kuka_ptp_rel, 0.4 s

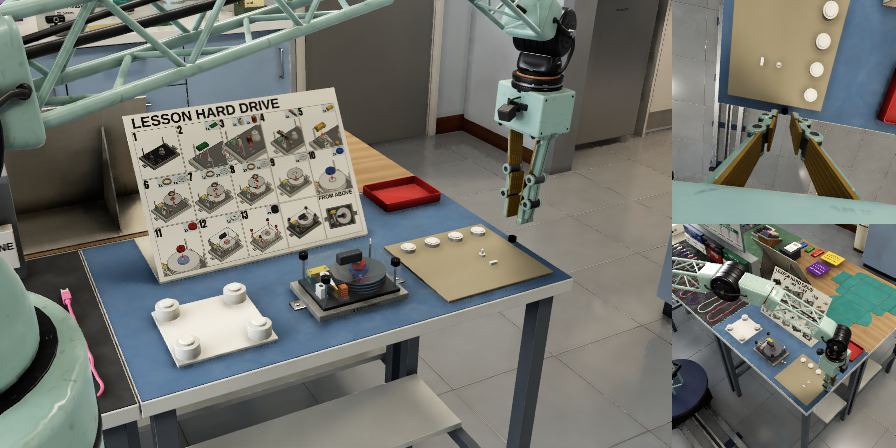R joints -2 80 36 0 65 23, 1110 39 66, -3 0 -100, 36 93 -1, 26. Torso joints 287. Base. Camera -110 -517 665, 69 57 -44, 64 -77 0

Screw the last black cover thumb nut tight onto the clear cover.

PTP_REL {A1 -0.06, A2 1.02, A3 -1.77, A4 -0.14, A5 0.98, A6 -0.07}
